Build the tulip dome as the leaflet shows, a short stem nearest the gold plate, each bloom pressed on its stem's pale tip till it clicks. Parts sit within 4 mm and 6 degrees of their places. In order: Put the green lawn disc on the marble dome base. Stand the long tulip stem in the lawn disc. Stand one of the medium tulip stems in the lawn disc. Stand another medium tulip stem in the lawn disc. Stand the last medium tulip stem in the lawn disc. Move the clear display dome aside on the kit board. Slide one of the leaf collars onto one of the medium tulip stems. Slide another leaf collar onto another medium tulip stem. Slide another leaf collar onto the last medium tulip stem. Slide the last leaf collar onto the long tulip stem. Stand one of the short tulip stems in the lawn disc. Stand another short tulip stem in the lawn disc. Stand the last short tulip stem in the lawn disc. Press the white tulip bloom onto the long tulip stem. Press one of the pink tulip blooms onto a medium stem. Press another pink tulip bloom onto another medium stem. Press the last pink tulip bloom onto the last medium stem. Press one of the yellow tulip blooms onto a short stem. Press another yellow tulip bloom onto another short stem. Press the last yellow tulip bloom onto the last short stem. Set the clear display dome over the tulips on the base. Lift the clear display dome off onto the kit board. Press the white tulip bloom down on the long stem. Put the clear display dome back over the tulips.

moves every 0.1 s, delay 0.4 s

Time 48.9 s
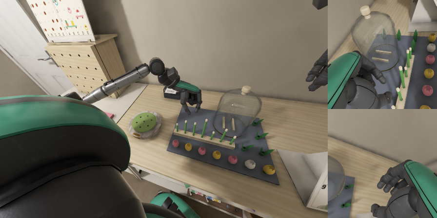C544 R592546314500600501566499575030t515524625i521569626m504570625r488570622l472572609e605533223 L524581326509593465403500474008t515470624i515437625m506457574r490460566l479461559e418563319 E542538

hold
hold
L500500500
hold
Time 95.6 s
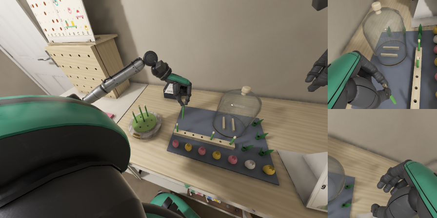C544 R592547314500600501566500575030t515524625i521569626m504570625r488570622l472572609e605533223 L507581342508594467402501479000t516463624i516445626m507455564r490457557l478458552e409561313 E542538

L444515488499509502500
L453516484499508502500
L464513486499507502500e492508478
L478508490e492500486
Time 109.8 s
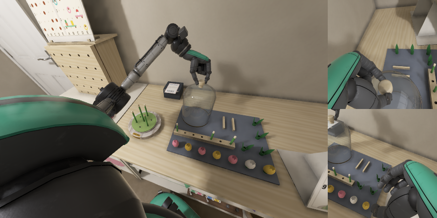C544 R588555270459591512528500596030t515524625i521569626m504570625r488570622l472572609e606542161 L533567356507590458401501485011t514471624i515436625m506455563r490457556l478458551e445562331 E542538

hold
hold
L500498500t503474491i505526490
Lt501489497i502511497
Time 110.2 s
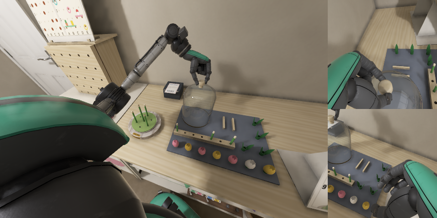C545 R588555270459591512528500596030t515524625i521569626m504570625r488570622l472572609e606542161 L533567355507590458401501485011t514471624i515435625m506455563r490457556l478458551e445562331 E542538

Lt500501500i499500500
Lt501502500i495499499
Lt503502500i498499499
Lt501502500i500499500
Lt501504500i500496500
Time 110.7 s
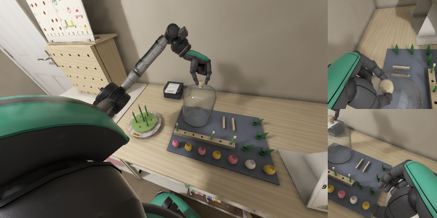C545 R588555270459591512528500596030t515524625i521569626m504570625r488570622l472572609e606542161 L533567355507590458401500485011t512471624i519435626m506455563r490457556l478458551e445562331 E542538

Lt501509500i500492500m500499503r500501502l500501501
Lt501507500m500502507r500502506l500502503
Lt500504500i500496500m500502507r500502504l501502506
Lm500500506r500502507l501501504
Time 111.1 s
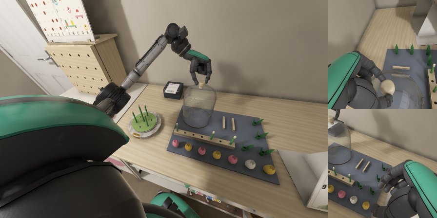C544 R588555270459591512528500596030t515524625i521569626m504570625r488570622l472572609e606542161 L533567356507590458401501485016t514474624i515433625m506455563r490457556l478458551e445562331 E542538

L500494499t500494500i500505500m500500506r500501506l501501506
L500485499m500500504
L501478499500498500500i500505500
L504479499499495500500t500496500i500504500
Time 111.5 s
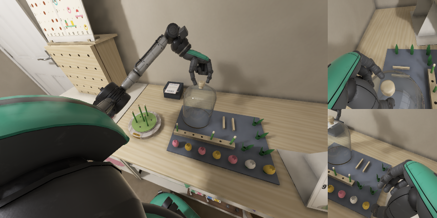C544 R588555270459591512528500596030t515524625i521569626m504570625r488570622l472572609e606542161 L533567356507590458401501485025t515481624i515426625m506456570r490459560l478460555e445562331 E542538

L514484496498491500500t500499500
L529490492497486499500t501489498i502512497m500500498r500500498l500500499
L543495487497482499500t500501500i500501500m500500501r499500500l500501500
L551498485496480499500t501490497i501511497m500500499r500500499l500500499
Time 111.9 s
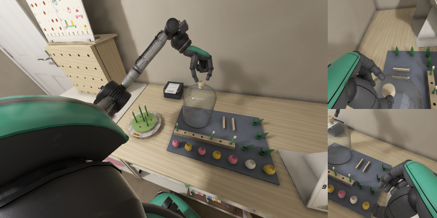C544 R588555270459591512528500596030t515524625i521569626m504570625r488570622l472572609e606542161 L533561355508590458401500483017t515476624i515430625m506456574r490460566l479461559e447559332 E542538

L553500484496480498500t499504501i498495501m500500501r500500501l500500501
L552504484497480497500i499496501
L548512485497480497500t499505502
L541523487497479497500
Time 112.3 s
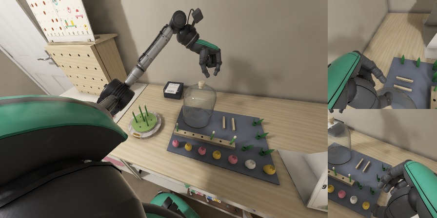C545 R588555270459591512528500596030t515524625i521569626m504570625r488570622l472572609e606542161 L546557352517589457407500464009t516471623i516437624m506456574r490460565l479461559e453560332 E542538

L534534490497479497500
L528543491497480497500
L524549492497480497500
L521553492498480497500
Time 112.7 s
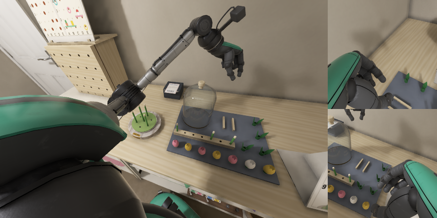C544 R588555270459591512528500596030t515524625i521569626m504570625r488570622l472572609e606542161 L567560346531586459420500440013t515473624i515434625m506456574r490460566l478461560e462563331 E542538

L519555492498479497500e503526484
L518556492498479497500
L518555493499481497500
L520551492499485497500
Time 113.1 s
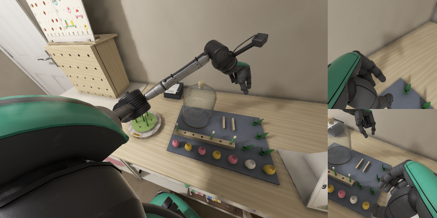C544 R588555270459591512528500596030t515524625i521569626m504570625r488570622l472572609e606542161 L579577343545583466440500420013t515473625i515433625m506456574r490460566l478461560e465573326 E542538

L519543493500490498500
L517532494500495499500
L512519496
L506508498
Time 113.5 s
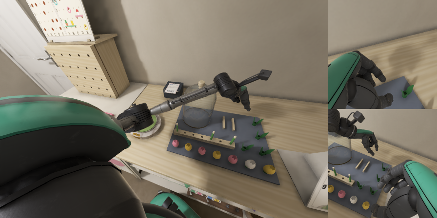C545 R588555270459591512528500596030t515524625i521569626m504570625r488570622l472572609e606542161 L587598340556580477463500407013t515473625i515433625m506456574r490460566l478461560e469583318 E542538

hold
hold
hold
hold
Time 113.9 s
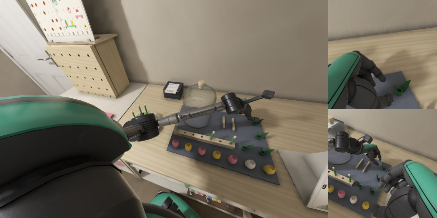C544 R588555270459591512528500596030t515524625i521569626m504570625r488570622l472572609e606542161 L593610338558579481469500405013t515473625i515433625m506456574r490460566l478461560e473586313 E542538

hold
L500499501
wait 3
L505506498500499500500
L510514496
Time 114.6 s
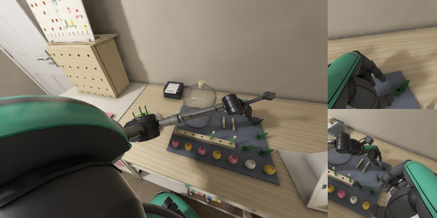C544 R588555270459591512528500596030t515524625i521569626m504570625r488570622l472572609e606542161 L593610339558579481469500405013t515473625i515433625m506456574r490460566l478461560e473586314 E542538

L515520494500499500500
L516521494500499500500e514502492
L514519494e513501493
L510514496e510500494
L505508498e506500496
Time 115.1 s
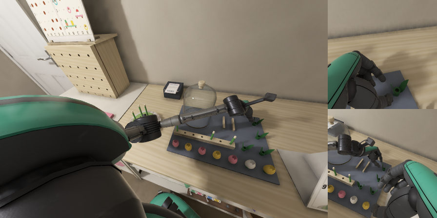C544 R588555270459591512528500596030t515524625i521569626m504570625r488570622l472572609e606542161 L596613338559579481470500405013t515473625i515433625m506456574r490460566l478461560e476587311 E542538

L502503499
hold
Lt500496500i500503500
Lt500494500i500505500
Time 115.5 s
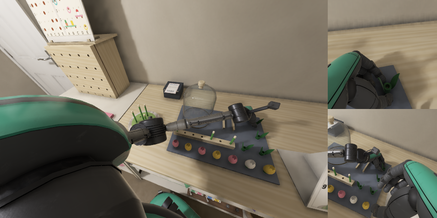C544 R588555270459591512528500596030t515524625i521569626m504570625r488570622l472572609e606542161 L601620336559579482471500404013t515473625i515433625m506456574r490460566l478461560e480587309 E542538

Lt500494500i500505500
Lt499495500i500505500
Lt500495500i501505500
Lt499497500
Lt500495498i501505498r500500499l501500499
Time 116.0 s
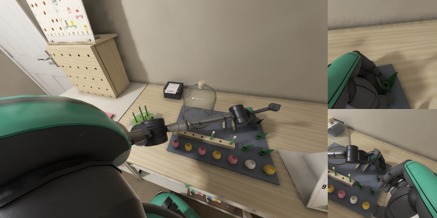C544 R588555270459591512528500596030t515524625i521569626m504570625r488570622l472572609e606542161 L601621336559579482471500404008t515469625i515437626m506456574r490460566l478461560e481587309 E542538

Lt500491497i501508497m500500497r500500497l501500497
Lt501489496i501510496
Lt500494498i500506498m500500497r500500497
Lt500496499i500504499m500500497r500500497l500500498
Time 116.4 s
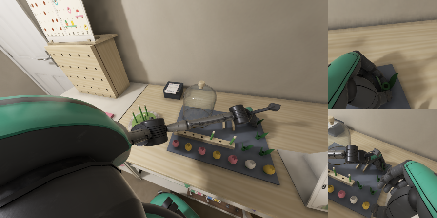C544 R589555270459591512528500596030t515524625i521569626m504570625r488570622l472572609e606542161 L601620336559579482471500404004t515467625i516439626m506456574r490460566l478461560e481587309 E542538

Lm500500497l500500498
Lm500500497r500499498l500499498
Lt501496499m500500497r500499498
L500494500
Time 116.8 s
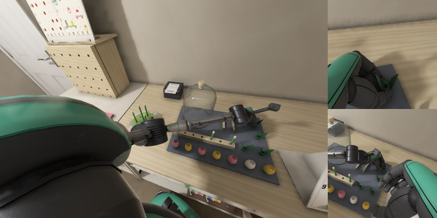C544 R589555270459591512528500596030t515524625i521569626m504570625r488570622l472572609e606542161 L601621336559579482471500404003t515466624i516440625m506456571r490460563l479461557e481587309 E542538

L500485500
L496474506
L490468515
L483463526
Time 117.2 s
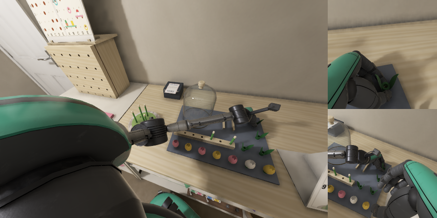C544 R588555270459591512528500596030t515524625i521569626m504570625r488570622l472572609e606542161 L601620336559579482471500404004t515466624i515440625m507456567r490459560l479460555e481587309 E542538

L478460532
L476458536500501500500e482482523
L475457537e483480523
L475458537500501500500e484480520
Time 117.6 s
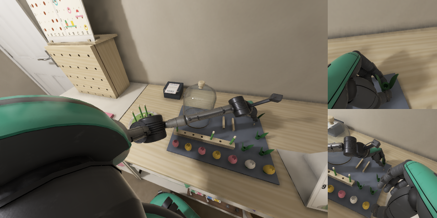C544 R588555270459591512528500596030t515524625i521569626m504570625r488570622l472572609e606542161 L598609341559579482471500404004t515466624i515440625m507456567r490459560l479460555e478585313 E542538

L475458536500501500500e486481517
L472460535e483481516
L465465533500501500500
L457473529
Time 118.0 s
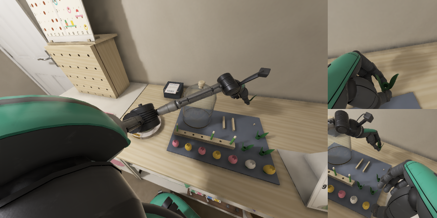C545 R588555270459591512528500596030t515524625i521569626m504570625r488570622l472572609e606542161 L588592355559579481470500405004t515466624i515440625m507456567r490459560l479460555e471577322 E542538

L449481523500501500500
L444489518500501500500
L442494515t501494498i501506498r500499499l500500499
L441497513500501500500t501493498i501507498m500500499l500499498
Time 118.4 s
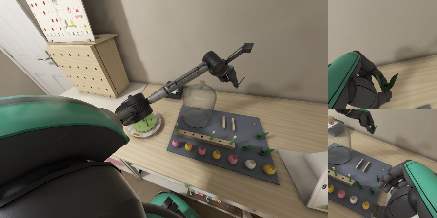C545 R588555270459591512528500596030t515524625i521569626m504570625r488570622l472572609e606542161 L574578368558579481469500405004t515466624i515440625m507456567r490459560l479460555e462571327 E542538

L440499511500502500500t501492498i501508498m500500498r500499498
L440500511t501491497i501509497m500500497r499499498l500499498e444483491
L440500511t502490497i502510497r499499498
L440500511499501500500i502511496m500499498r500499498
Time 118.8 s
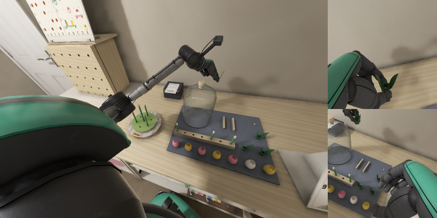C545 R588555270459591512528500596030t515524625i521569626m504570625r488570622l472572609e606542161 L552575375558579481468501405003t515466624i516440625m507456567r490458559l478460554e443569327 E542538

L440500510i501509497l500500499
L447499509500501500500t501490497i501510496e456457484
L460499506
L472500503500501501500t501491497i501508497e480470490
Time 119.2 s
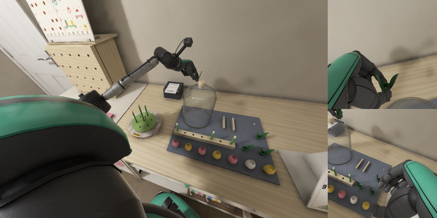C545 R588555270459591512528500596030t515524625i521569626m504570625r488570622l472572609e606542161 L528575379558579480466500406003t516466624i516440625m507456564r490457557l478459552e421561322 E542538

L477501502t501495499i501505499e488497490
L474502502499501500500t501496499i501504499m500501501r500500501l501500501e492522487
L462505501500501500500m500501502r500501502l501500502e492542479
L449506498500501500500t501494498i501506498e491548471
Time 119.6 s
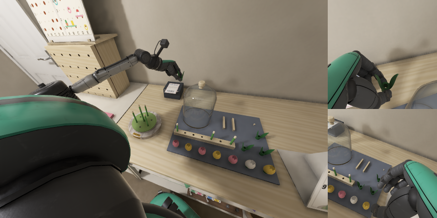C544 R589555270459591512528500596030t515524625i521569626m504570625r488570622l472572609e606542161 L510575382558579479465501406003t516466624i516440625m507455563r490457556l478459551e407546317 E542538

L442511489t501493498i501508498e491548463
L444514481499501500500t501492498m500499499r499499499l500500499e491542459
L449518473t501491498i501510497r499499498e492536455
L452521469500502501500t501490497i501511496e493531453
